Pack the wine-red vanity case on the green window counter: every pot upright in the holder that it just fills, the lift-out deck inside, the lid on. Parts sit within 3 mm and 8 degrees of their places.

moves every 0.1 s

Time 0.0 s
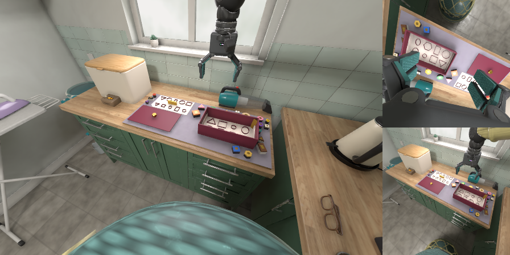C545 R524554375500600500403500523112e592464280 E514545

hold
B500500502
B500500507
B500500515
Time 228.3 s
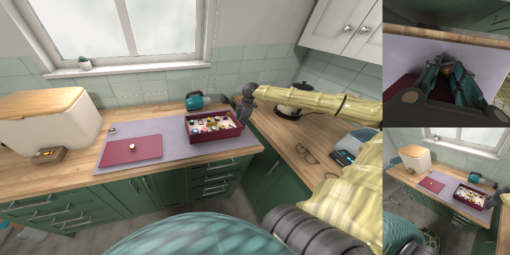C542 R576633407500600500506500400030e659560322 E480542

hold
hold
hold
hold
hold
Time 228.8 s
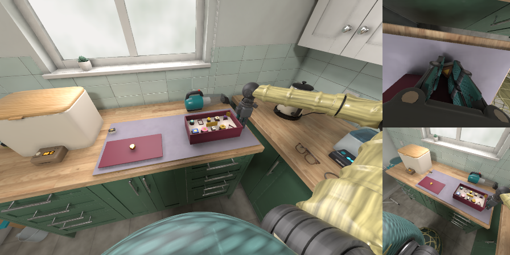C542 R576633407500600500506500400021e659560322 E480542

R499493500500500500490
R499484500
R499474499e501500498
R499467499
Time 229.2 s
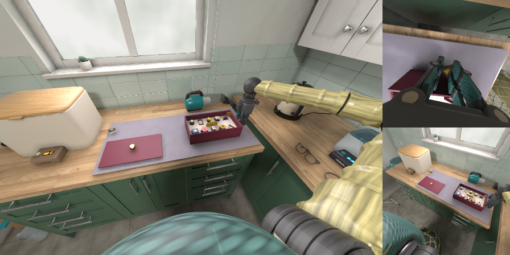C542 R576625407500600500506500400020e660559321 E480542

R499461500
R498457500
R494463496500498499500
R487473491500496499500
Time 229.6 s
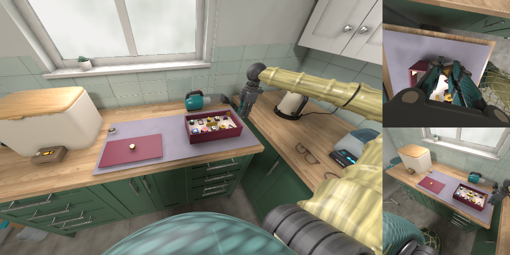C542 R574608406500600501508501400020e659556321 E480542

R477485485500494500500
R469492480500492500500
R469499480499492500500
R473503482499494500500e494494508
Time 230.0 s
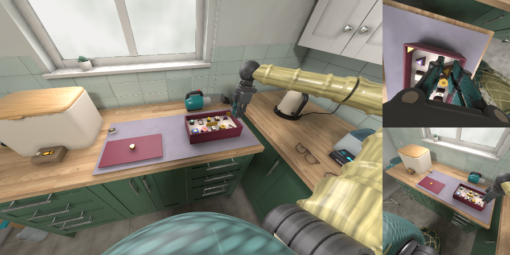C542 R562606398501600500519500402020e657551323 E480542

R481507488500496501500
R489508493500497501500
R495508496
R497506498
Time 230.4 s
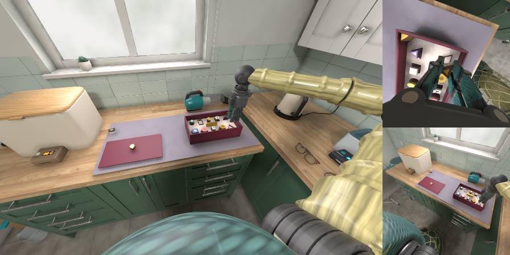C542 R558610395501600500522500403020e656551325 E480542

hold
hold
hold
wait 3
R500509499
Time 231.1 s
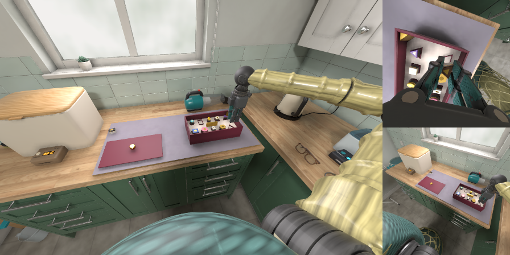C542 R558610395500600500522500403020e656551325 E480542

R500518499
R500522499
R500521500
R500517499
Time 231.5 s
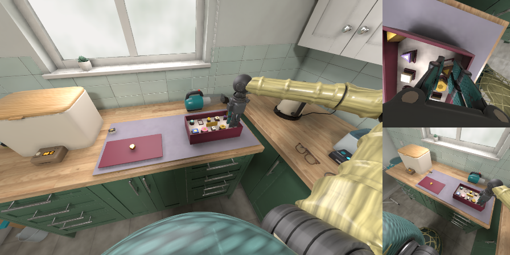C542 R558619395501600500522500403020e656553326 E480542

R500511499
R499506500
R499504500
hold
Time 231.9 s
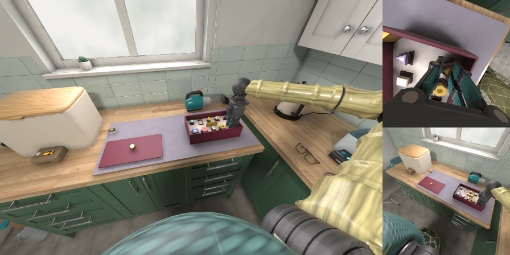C542 R558623395500600500522500403020e656553326 E480542

hold
R500500499500499500510
R500500499500499500509
hold
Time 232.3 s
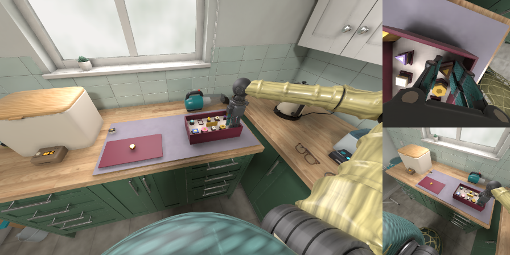C542 R558623395500600500523500403030e656554326 E480542

hold
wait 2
R499492500
R499484500
R498476500
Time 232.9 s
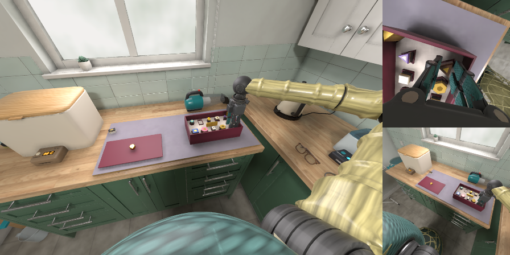C542 R558620395500600500523500403029e656553325 E480542

R494471500
R484475500
R472482500500499500500e483480516
R459490500500498500500e474474524
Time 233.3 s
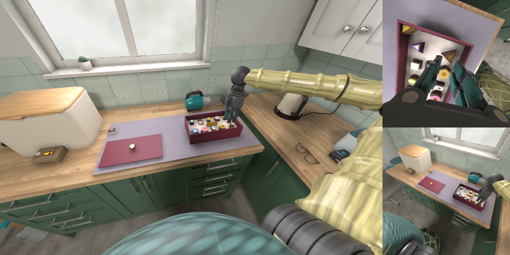C542 R551609396500600501524500403029e652546329 E480542

R450495499500498500500e465469530
R445498500500498500500e461469532
R444500500500498500500e459472531
R444500500500497500500e457475530
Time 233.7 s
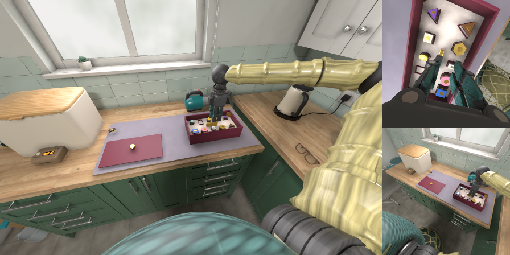C542 R529609395501600500527500404029e635533342 E480542

R444499500500497501500e455478528
R444500500500498501500e454481527
R445500500500498501500e454483525
R444500500500497501500e452485524
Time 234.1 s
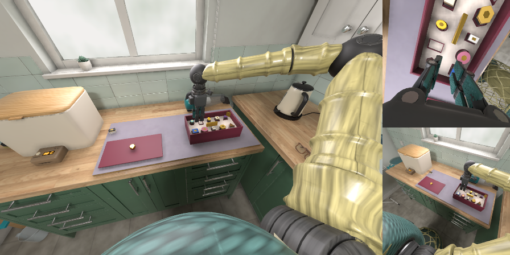C542 R505609395501600500530499405029e614524354 E480542

R443499500500497501500e451488522
R444500500501497501500e450490520
R444500500501497501500e450492518
R444500501500497501500e449494516
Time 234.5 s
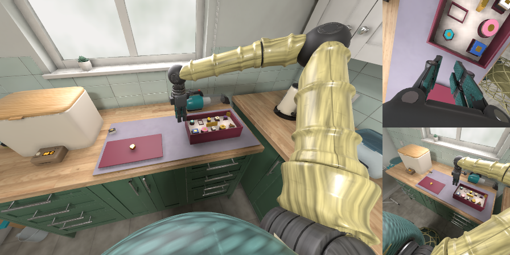C542 R481609395501600500535500406029e592519363 E480542

R444500501500497501500e448497515
R444500501e449498513
R444499500501498501500e449499511
R444499500501497501500e449501509
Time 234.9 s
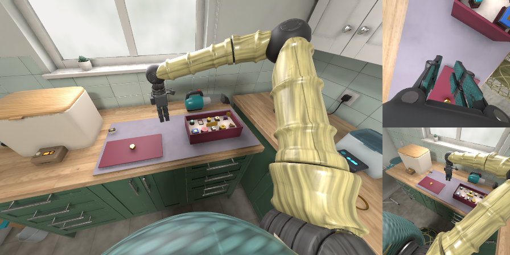C542 R456609395501600500538499408029e569517369 E480542

R444500500500497501500e448503508
R444500501500497501500e448505506
R444500501501497501500e448506504
R444500501501497501500e448507501
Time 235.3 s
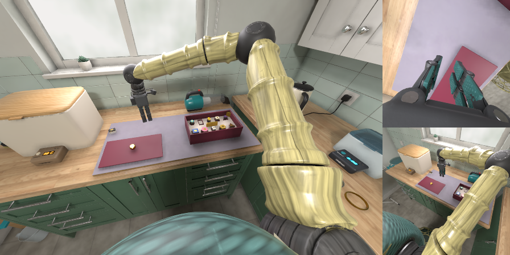C542 R432609395501600499543499409029e546519371 E480542

R445500501501498500500e448508499
R444500501501498500500e447510498
R444501501501497501500e447511496
R445504501500497501500e448514494
